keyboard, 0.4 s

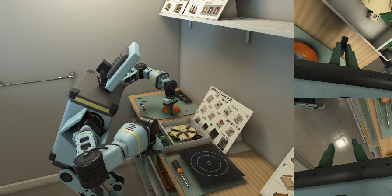R -17 704 807, -1 100 1, 100 1 1, 44. L 136 762 1394, -1 100 0, -72 -1 -69, 13. Base. Camera 855, -2 42 91, 100 4 0

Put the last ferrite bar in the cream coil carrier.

L> d39 f2 s79 e19 x13
